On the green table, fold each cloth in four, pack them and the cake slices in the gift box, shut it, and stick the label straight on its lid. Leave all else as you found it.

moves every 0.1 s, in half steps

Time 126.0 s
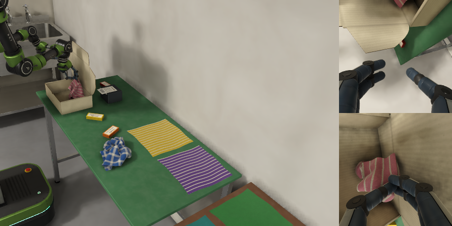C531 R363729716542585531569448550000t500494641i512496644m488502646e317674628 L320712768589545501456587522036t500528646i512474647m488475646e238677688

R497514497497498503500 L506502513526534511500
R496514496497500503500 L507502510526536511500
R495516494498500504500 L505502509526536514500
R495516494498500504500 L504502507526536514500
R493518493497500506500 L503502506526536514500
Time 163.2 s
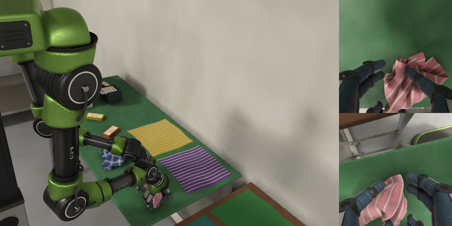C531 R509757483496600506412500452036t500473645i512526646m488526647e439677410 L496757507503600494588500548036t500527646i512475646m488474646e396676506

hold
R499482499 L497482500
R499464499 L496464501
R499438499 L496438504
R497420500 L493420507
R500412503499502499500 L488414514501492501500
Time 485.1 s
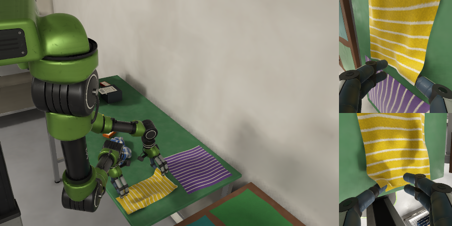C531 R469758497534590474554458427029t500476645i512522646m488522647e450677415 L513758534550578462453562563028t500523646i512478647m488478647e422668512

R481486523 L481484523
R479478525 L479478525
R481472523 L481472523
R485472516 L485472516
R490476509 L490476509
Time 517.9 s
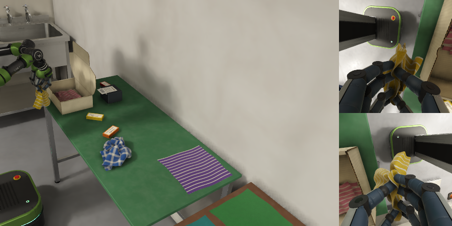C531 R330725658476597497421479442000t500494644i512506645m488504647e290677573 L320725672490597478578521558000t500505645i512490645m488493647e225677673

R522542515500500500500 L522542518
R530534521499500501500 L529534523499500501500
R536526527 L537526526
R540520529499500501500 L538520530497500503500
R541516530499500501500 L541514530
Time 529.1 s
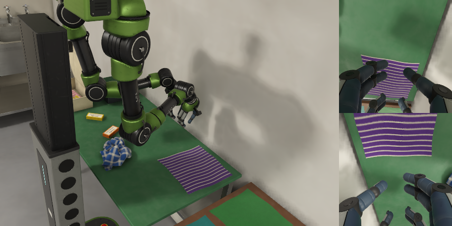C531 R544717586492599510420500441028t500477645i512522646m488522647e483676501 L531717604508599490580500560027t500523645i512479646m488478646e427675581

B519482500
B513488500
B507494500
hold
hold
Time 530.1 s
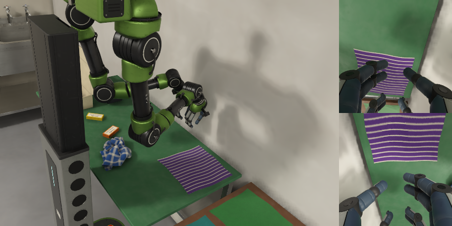C531 R552716585492599510420500441028t500477645i512522646m488522647e491676501 L538716603508599490580500560027t500523645i512479646m488478646e436675580

hold
hold
hold
R497508500e503510503 L499508499e503510500
R500524500e503526503 L500524500e503526500
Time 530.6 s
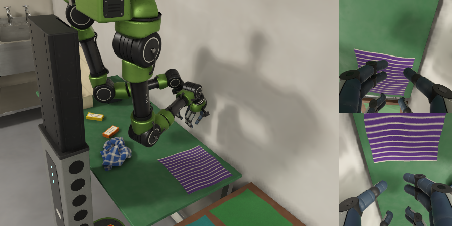C531 R552716585493599510420500441028t500477645i512522646m488522647e491676500 L538716603508599490580500560027t500523645i512479646m488478646e436675580

R500540500e501540501 L500540500e503540500
R499542499e501542501 L500542500e501542501
R499530499e501532501 L499530499e501532501
hold
hold
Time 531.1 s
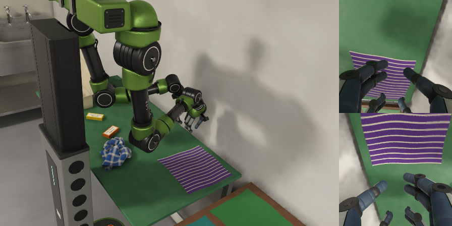C531 R552724585492599510420500441028t500477645i512522646m488522647e491684501 L539724603508599490580500560027t500523645i512479646m488478646e436682580

hold
hold
hold
R501500486501506504500t500496500i500505500m500504500 L487500504494494500500t500505500i500495500m500495500
R500502470502514509500t500490500i500510500m500510500 L476502506489488499500t500510500i500490500m500490500
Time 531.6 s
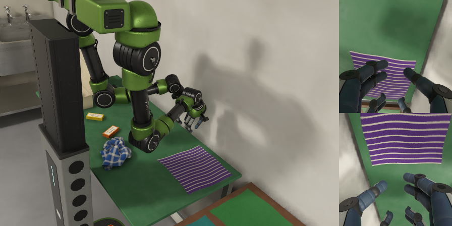C531 R552724585492599510419500441029t500477645i512522646m488522647e491684500 L538724603508599489580500560028t500523645i512478646m488478646e436683581

R504504448504524516500m500509500 L458504511479480498500
R504506434505530520500 L450504513473472497500
R509506424507536523500 L444506516468468497500i500497500
R511506423507538523500 L447506516466466498500
R513506431506540524500 L453508516467466500500
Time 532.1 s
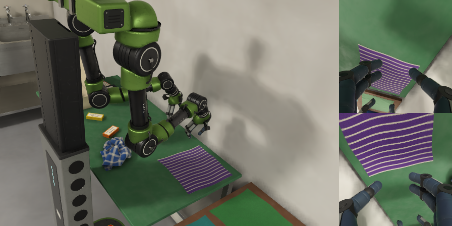C531 R553725572481597518409490460047t500467645i512531646m488531647e488685494 L529725606514595472567512573047t500532645i512469646m488469646e428684581

R514508438505540523500 L458508517467464500500
R515508443505540523500 L461508517469464501500
R517508444505540523500 L463508515469462501500
R515508445505540523500 L468508513469464501500
R515508448505540523500 L470510509469464501500
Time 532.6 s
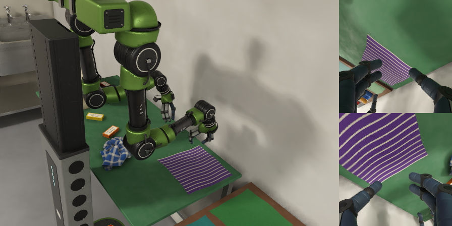C531 R557727560471591529404474487047t500467645i512531646m488531647e486685491 L521727609523587456545531584047t500532645i512469646m488469646e423685580

R516510450505540520500 L477510505470462503500
R516510453505542520500 L482510501471462504500
R516510453503542519500 L486508497473462506500
R516508453502542520500 L486508494473462506500
R516508455502542520500 L488508492473460506500
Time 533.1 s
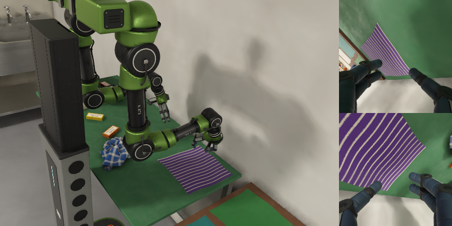C531 R560729550469586541410460515047t500467645i512531646m488531647e486685490 L518729609535577446520550584047t500532645i512469646m488469646e421685579

R516508458503544519500 L489510494473460506500
R516508461502544517500 L490510495474460507500
R516508464502544517500 L494508497474460507500
R516508470499544517500 L496508496477460507500
R514508474501544516500 L499508493478460509500
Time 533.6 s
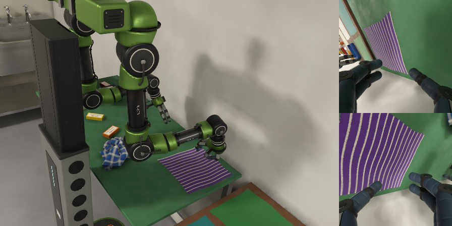C531 R564731542473581552425448541047t500467645i512531646m488531647e486685489 L516730608548568444493566575047t500532645i512469646m488469646e419685578

R512508475501544516500 L503508489480458510500
R512506475501544516500 L506508486478458512500
R511506476499546517500 L508508482477458510500
R511508479498546515500 L509508481477458510500
R509508481499546514500 L511508479480458510500
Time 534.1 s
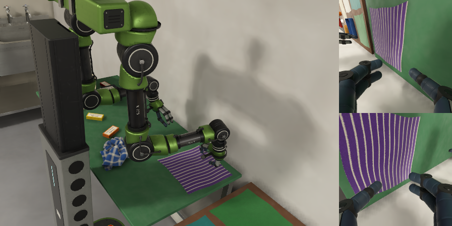C531 R568732537482578560449440562047t500467645i512531646m488531647e486685489 L518732605559564450467575557047t500532645i512469646m488469646e417685577

R509508483498546513500 L512508478482458513500
R511508485498546513500 L515508475484458515500
R511508485495546513500 L518506473484458515500
R512506486495546513500 L521506473484458515500
R510506488495546513500 L524506473484458515500
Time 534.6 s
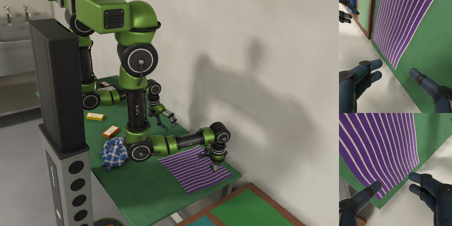C531 R570734534496578562479438576047t500467645i512531646m488531647e486685489 L522734600566565462445576534047t500532645i512469646m488469646e417685577

R509506492495546513500 L525508471484458515500
R507508493495546513500 L523508471485458516500
R504508496494546511500 L523508471486458518500
R506508497492546510500 L520508471489458518500
R503508500492546510500 L521506473489460518500
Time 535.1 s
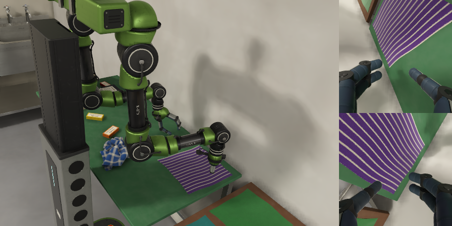C531 R573736533508580559508440580047t500467645i512531646m488531647e487685489 L527736595568569475431571509047t500532645i512469646m488469646e421685578

R503508500492546510500 L521506473491460519500
R501508501492546510500 L523508471491458519500
R500508500492546510500 L523508471491458519500
R499508501490546509500 L525508471491458519500
R499508501490546509500 L525508471492458521500
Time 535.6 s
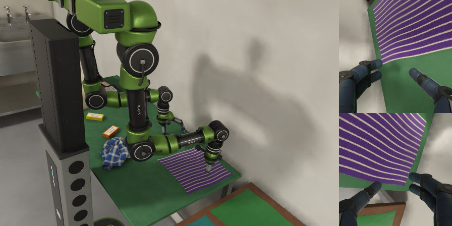C531 R574738533523585548542447574047t500467645i512531646m488531647e487685490 L533738589562578492423559478047t500532645i512469646m488469646e427684579

R496508501488544508500 L527508470493460522500
R496510501488544508500 L527508470495460524500
R496510501487546509500 L528508469496460522500
R494510503487544509500 L527508470496460522500
R494506503490538507500 L525506474496466520500
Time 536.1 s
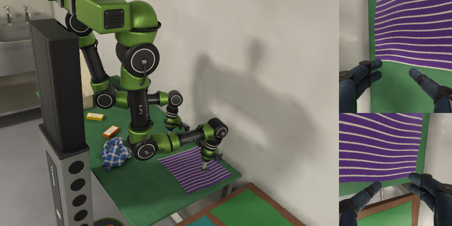C531 R574741533530590530568457560047t500467645i512531646m488531647e490685491 L539741583548587506424545453047t500532645i512469646m488469646e439682579

R496506501491530505500 L519504480498474515500
L510502488498484510500
R497500500499508501500
hold
hold
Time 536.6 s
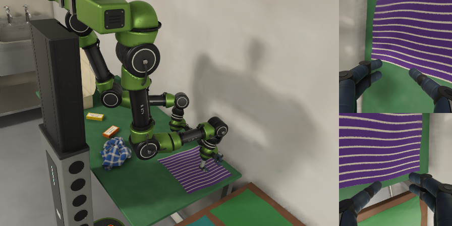C531 R574742533532592523576461551047t500467645i512531646m488531647e491684492 L542742580541591510428539443047t500532645i512469646m488469646e445680578

hold
hold
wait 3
L496498501
hold
hold
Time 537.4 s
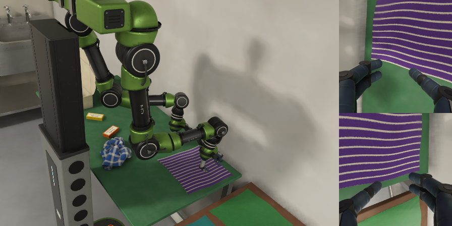C531 R573742533532592523576461551047t500467645i512531646m488531647e491684492 L541742581541591510427539443047t500532645i512469646m488469646e445680578

hold
R497506500499500501500 L499508499499500501500
R497516500497500503500 L500516494495498507500
R496528501495500507500 L502530493492498512500
R497538503492500510500 L503538492491498517500
R497542503491500511500 L503544492488498519500
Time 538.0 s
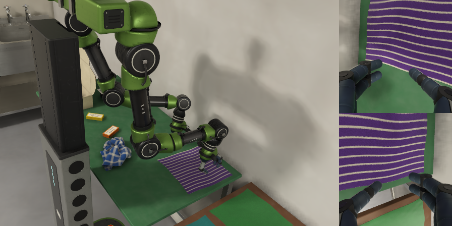C531 R573746533528594521578465552047t500467645i512531646m488531647e493684493 L542746580535593507426533441047t500532645i512469646m488469646e449679579

R496544501490500512500 L505544490486496521500
R496544501489500515500 L503544492486496521500
R496544504488500516500 L503544494486496521500
R496542504486500518500 L502542496485496519500
R497538506485500519500 L501538499485494519500
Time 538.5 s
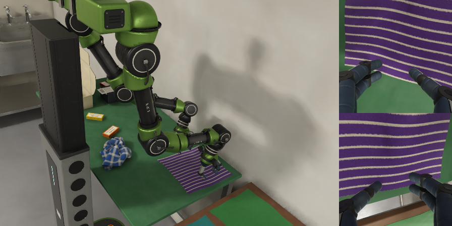C531 R573755533519597514581476554047t500467645i512532646m488531647e501683497 L543755578522598500424517437047t500532645i512469646m488469646e463672581

R498534504485500522500 L500534500486496518500
R500528503486500521500 L499528501488498514500
R499520501488500516500 L499520501491500511500
R499512501490500512500 L496512501
R497506500494500508500
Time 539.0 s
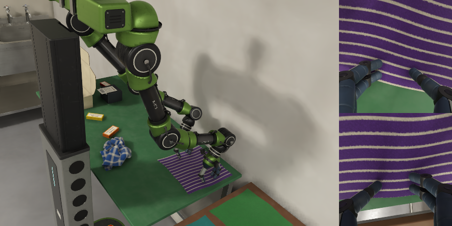C531 R573762534505600503583494556047t500467645i512532646m488531647e511679503 L543762578511599491424502435047t500532645i512469646m488469646e477662584

L494500500499500501500
hold
hold
Lm500500501
hold
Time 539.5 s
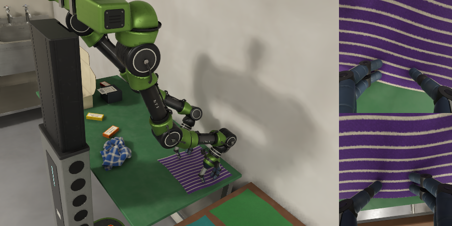C531 R573763534502600502583497556047t500467645i512532646m488531647e513678504 L543762578510599490424502435047t500532645i512469646m488469646e478660585

L494500500
R499502501
L494502500
hold
hold
R497504500t500500501
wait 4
Rt500505500i500495500m500495500 Lt500496500i500505500m500505500
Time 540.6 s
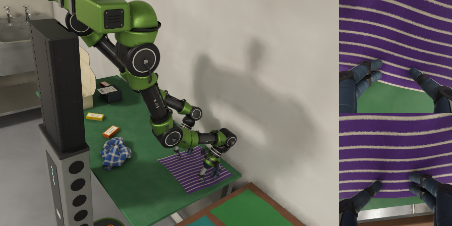C531 R572763534502600501583497556047t500468646i512532646m488531647e514678505 L543763578511599491424502435047t500532645i512469646m488469646e479660585

R499502501
Rt500505500m500495500 Lt500496500i500505500
Rt500505500i500496500m500495500 L493502498t500496500i500505500m500505500
Rt500505500i500496500m500495500 Lt500496500i500505500
Rt500505500i500496500m500495500 Lt500496500i500505500m500504500
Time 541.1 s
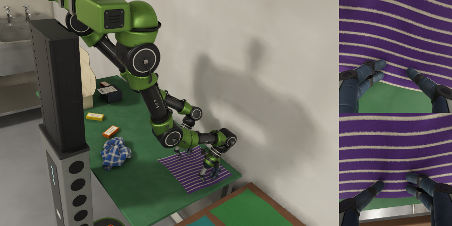C531 R572763534502600501583498556036t500472646i512525646m488524647e514678505 L543763578511599491424502435035t500527645i512476646m488473646e479660585

Rt500505500i500496500m500495500 Lt500496500i500505500m500504500
Rt500505500i500496500m500495500 Lt500496500i500505500
Rt500505500i500496500m500495500 L494504500t500496500i500505500m500504500
Rt500505500i500496500m500495500 Lt500496500i500505500m500504501
Rt500505500i500496500m500495500 L494502500t500496500i500505500
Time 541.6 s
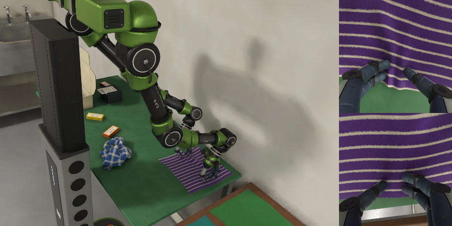C531 R572763534502600502583497556023t500478646i512520646m488517647e514678505 L543763578510599491424502435025t500522645i512483647m488477646e479659585

Rt500505500i500496500m500495500 Lt500496500i500505500m500503501
Rt500505500i500496500m500495500 Lt500496500i500505500m500504500
Rt500505500i500496500m500495500 Lt500496500i500505500
Rt500505500i500496500m500495500 Lt500496500i500505500m500504500
Rt500505500i500496500m500494500 Lt500496500i500505500m500503501
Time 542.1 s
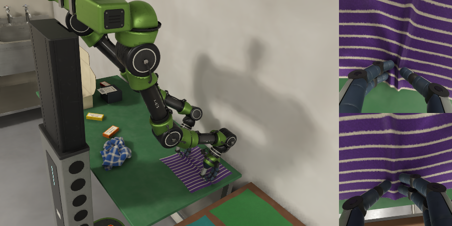C531 R572763534502600502583497556011t500485645i512514646m488510647e513678505 L543763578510599491424502435014t500516645i512490647m488480646e479660585

R499504499t500505500i500496500m500494500 Lt500496500i500505500m500503501
Rt500505500i500496500m500494499 Lt500496500i500505500m500503501
Rt500505500i500496500m500494499 L493504498t500496501i500505500m500503501
R497504500t500505500i500496500m500494500 Lt500496501i500505500m500503501
Rt500505500i500495500 Lt500495500i500505500m500503501
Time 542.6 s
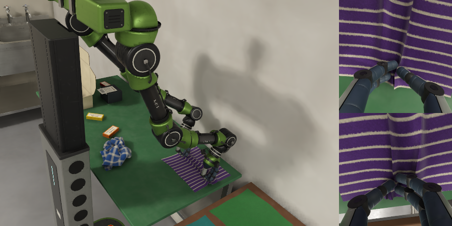C531 R573763534503600502583497556000t500491646i512509647m488505647e513678505 L543763578510599491424502435003t500510646i512495647m488485646e479660585

Rt500501500i500495500m500499500 L494502500t500494500m500504501
Ri500494500 Lt500494499m500504500
R497504500i500493499 Lt500498499i500504498m500505500
Rt500502499i500495499m500497499 Lt500499499m500505500
R496504498t500513494i500491495m500489495 L494504500m500505500
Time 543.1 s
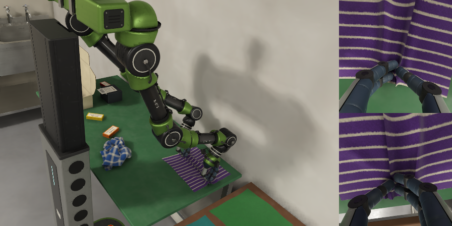C531 R573762534503600502583497556000t500490646i512506648m488505648e513678505 L543762578510599490424501435000t500509646i512496648m488490646e479660585

Rt500523487i500483490m500481490 Lm500505500
Rt500530481i500477486m500475485 Lm500504500
Rm500476486 Lm500504500
Rt500528483i500479488 Li500503499m500504500
Lm500504500
Lm500505500
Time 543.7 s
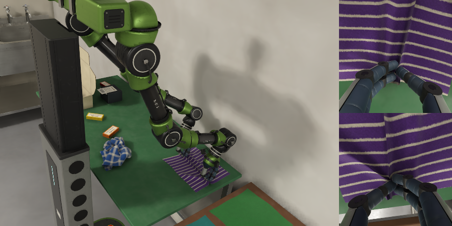C531 R573763534503600502583497556000t500493644i512503645m488503647e513678505 L543762578510599490424502435000t500510646i512496648m488496647e479660585

R497504497 Lt500488494i500510495m500507497
Lt500477487i500519490m500515492
L492502500t500470480i500525485m500521487
Lt500471482i500524486
L494502500m500520489
L496504501
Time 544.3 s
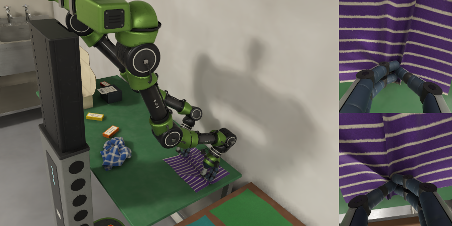C531 R573763534503600502583497556000t500493644i512503645m488503647e513678504 L543763577510599490424501435000t500508645i512498647m488497645e479660585

hold
hold
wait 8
L494504500
hold
hold
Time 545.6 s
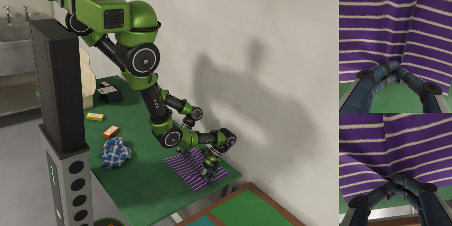C531 R573763534503600502583496556000t500493644i512503645m488503647e513678505 L543763578510599490424501435000t500508645i512498647m488497645e480659585

hold
R496504498501500499500 L493504501501500499500
R496502498503498494500 L492500500503500497500
R493496498508498490500 L493496498503500494500
R493490498509498486500 L492488497505500493500
R493484498512500484500 L492482497506500492500
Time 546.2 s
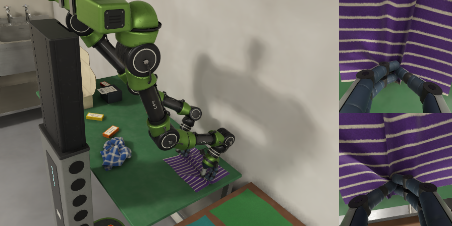C531 R572762534507600505582491556000t500493644i512502645m488503647e509680502 L543762577512599492424504435000t500508645i512498647m488497645e474664584

R494478500512500484500t500526484 L492476497509500489500
R494472500512500484500 L494472497509500486500
R494468500512500484500 L494468497511500485500
R494466500512500484500 L496466498511500485500t500474485i500521488m500518491
R496464498512500484500m500477487 L496464501512500486500t500479489i500517491m500514493
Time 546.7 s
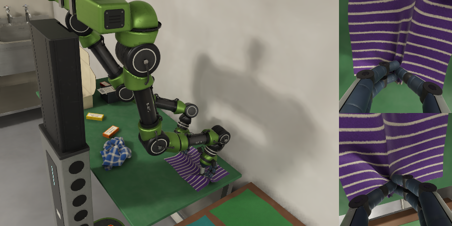C531 R572757534519597514580476555000t500494644i512502645m488503647e499683497 L543756577521598498425515436000t500508645i512498647m488497645e462673581

R497464500512500484500 L497464500512500484500t500485493i500513494m500509496
R497464500511500485500 L496464501512500484500t500486493i500512494m500508496
R497462503511500485500 L496464501512500484500
R496462501509500486500 L496462501512500486500
R497460503509500486500 L497460503512500486500
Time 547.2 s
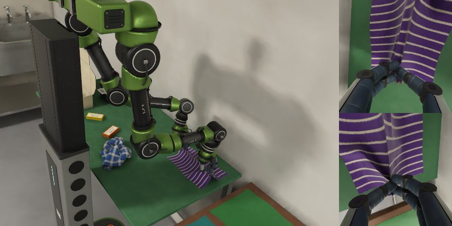C531 R572750535529593521577464553000t500494644i512502645m488501646e492684493 L543750577531595506427528437000t500508645i512498647m488497646e452677579

R497462503509500486500 L497462503510500488500
R497468503508500490500 L497468503509500489500
R497476503506500492500 L497476503506500492500
R499484501m500482489 L496484501
L499492501503500497500
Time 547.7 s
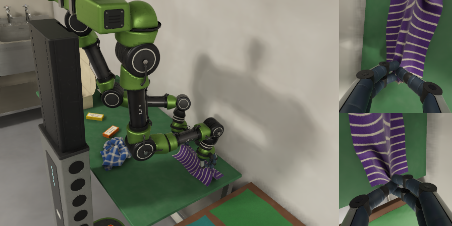C531 R572743535536590526574456551000t500495644i512502645m488498645e487685491 L543743578538592512430537439000t500508645i512498647m488497646e447679578

hold
hold
L497498500
hold
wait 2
R496492501501500499500 L496492501500500497500
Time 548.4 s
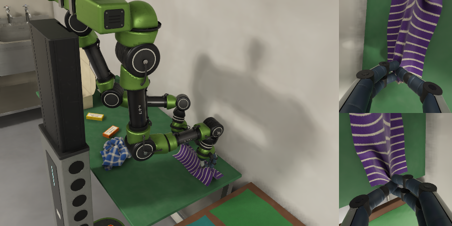C531 R572742535536589527574455550000t500495644i512502645m488498645e487685491 L543742578539591513430538440000t500508645i512498647m488497646e447680577

R494484503503500497500 L496484501503500494500
R491472505505500493500 L493474504506502492500
R488462508508500490500 L490466504508502490500
R485458511508500488500 L488460505509502489500
R484458512509502489500 L487458506510502488500
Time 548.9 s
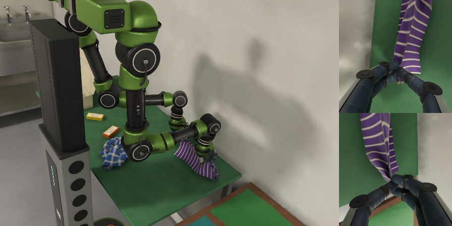C531 R570736537541586530571449548000t500495644i512502645m488498645e484685489 L542736579545588517432545442000t500508645i512498647m488497646e443681577

R481458512508502490500 L487460509513502488500
R481458512509504492500 L487460512513504488500
R478460512509504495500 L487460515513506491500
R477462510507506496500 L484462518513506491500
R473468512509508498500 L485468519515508492500
